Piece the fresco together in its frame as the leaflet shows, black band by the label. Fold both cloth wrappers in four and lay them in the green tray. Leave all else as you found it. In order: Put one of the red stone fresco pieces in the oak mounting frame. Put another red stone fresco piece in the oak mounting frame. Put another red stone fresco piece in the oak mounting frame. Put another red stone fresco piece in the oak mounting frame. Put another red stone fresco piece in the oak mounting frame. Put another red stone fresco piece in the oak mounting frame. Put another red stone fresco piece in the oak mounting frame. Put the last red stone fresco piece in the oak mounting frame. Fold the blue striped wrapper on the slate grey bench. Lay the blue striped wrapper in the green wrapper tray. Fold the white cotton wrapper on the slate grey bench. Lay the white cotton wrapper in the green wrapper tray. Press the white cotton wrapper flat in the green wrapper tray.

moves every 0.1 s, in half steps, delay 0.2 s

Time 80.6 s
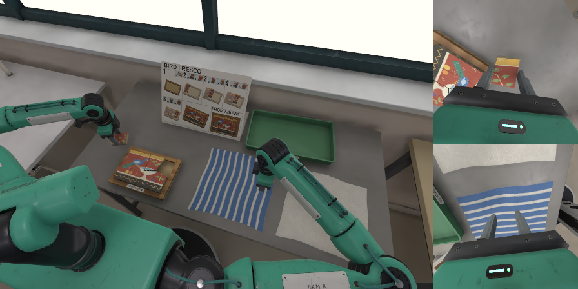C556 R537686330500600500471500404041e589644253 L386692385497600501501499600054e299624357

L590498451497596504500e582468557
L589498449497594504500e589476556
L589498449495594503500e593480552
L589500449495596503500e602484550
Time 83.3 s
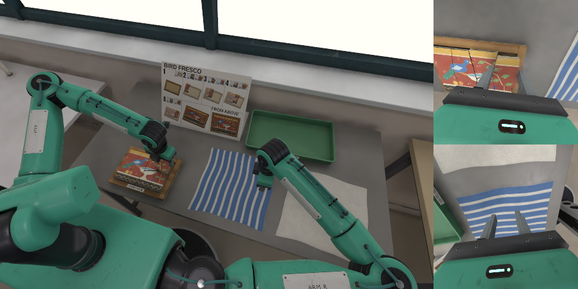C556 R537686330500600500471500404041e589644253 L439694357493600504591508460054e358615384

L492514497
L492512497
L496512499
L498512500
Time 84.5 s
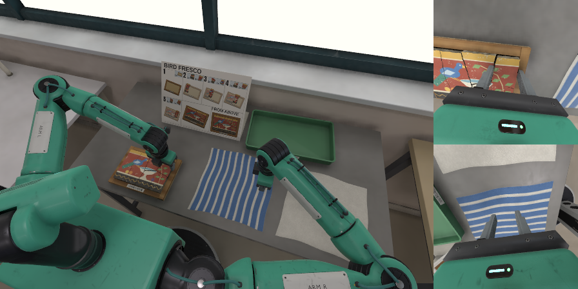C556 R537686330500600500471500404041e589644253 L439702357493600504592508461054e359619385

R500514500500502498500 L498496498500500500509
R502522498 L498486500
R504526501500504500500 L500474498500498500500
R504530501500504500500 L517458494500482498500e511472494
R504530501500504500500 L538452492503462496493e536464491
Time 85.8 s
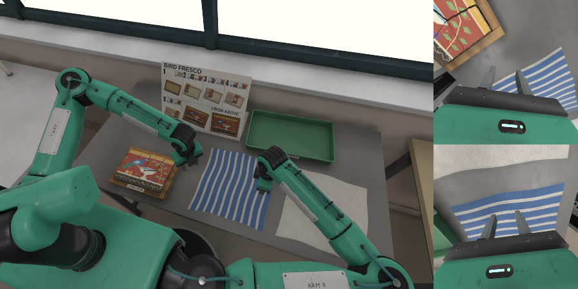C556 R539697330500600500467500406041e589647251 L469694351496600501582502558045e388610381

L550508491499448496500e547504485
L529506494501468496500
L513502496500484498500
hold
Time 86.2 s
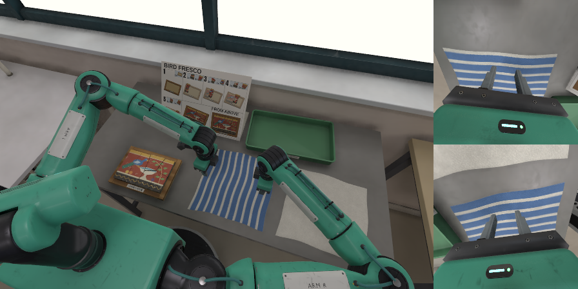C556 R539697330500600500467500406041e589647252 L486697349499600500539501592042e403610377

hold
hold
R498510500 L495508495500502498500
R498524500 L493522491
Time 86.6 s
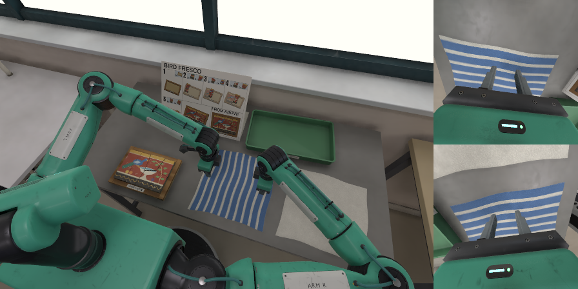C556 R539697330500600500467500406041e589647252 L488697349499600500533501594042e405610376

R500542500 L490542488
R500554500 L490556486500500498500
R498548500 L494548489
R498532500 L497532495
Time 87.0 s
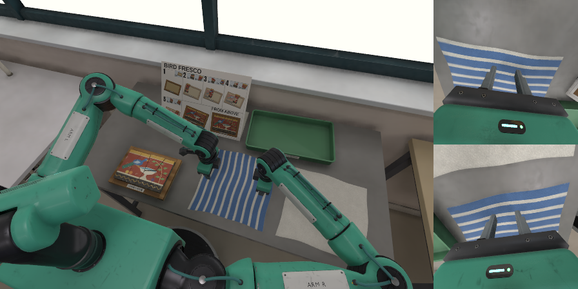C556 R539702331500600500467500406041e589648252 L487702347500600500534500594042e405613377

R498516500 L496516497e509504497
Le507498497
R498504498500500500497 L498502500502500500497
hold
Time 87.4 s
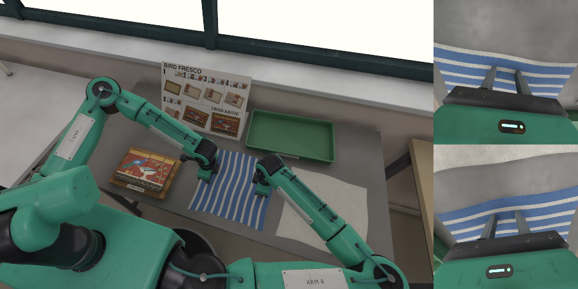C556 R540709331500600500467500406041e589650252 L486710346501600500533500594042e407616378

hold
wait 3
R498504498498500500503
R498502498498500500490 L498504500500500500490
R498502498500500500490 L498504500500500500490
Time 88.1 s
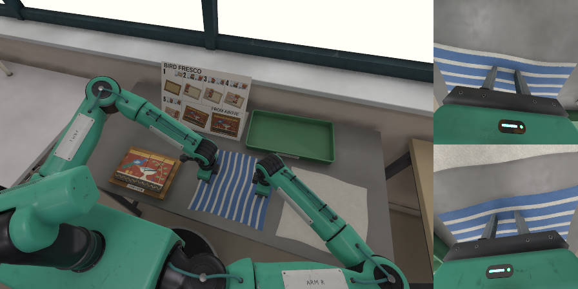C556 R540709331500600500467500406038e589650251 L486710346500600500533500594039e407616377

R498502500500500500490 L498502500500500498490
R498502500500500500490 L498502500502502498500
R498502498498500500490 L498502500502502500490
R498502498498500500491 L498504500500500500500
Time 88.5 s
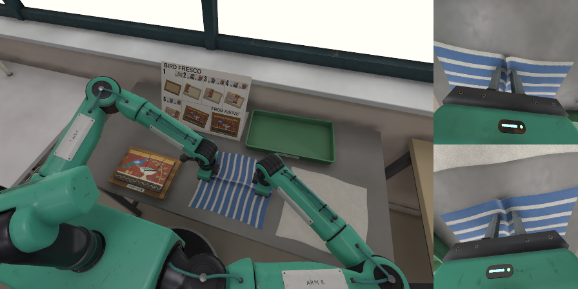C556 R540709331500600500467500406025e589650252 L486710346501600500533500594022e407616378

R498502498500500500492 L498504500500498500494
R498504498500502500495 L498502500500500500494
R498502498
L498504500
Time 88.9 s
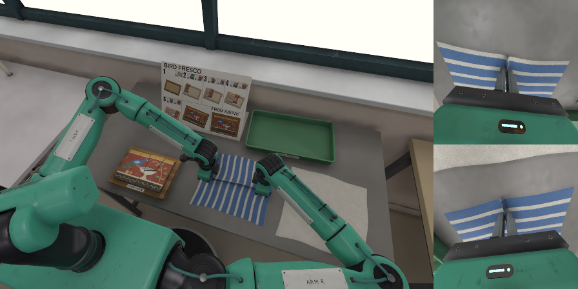C556 R539709331500600500467500406006e589650252 L486710346501600500533500594003e407616378

R500502500500498498500 L498504500500498500500
hold
hold
R497492493 L497492493500500500497
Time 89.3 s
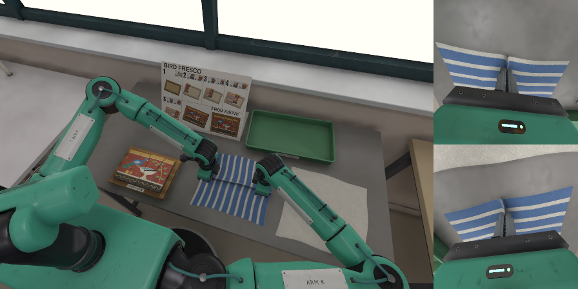C556 R540709331500600500467500406002e589650252 L486710346500600500533500594003e407616378

R494478487 L494478487
R492452474 L489452476
R487428466 L485428465500500498506
R484412459 L484414459e486448484
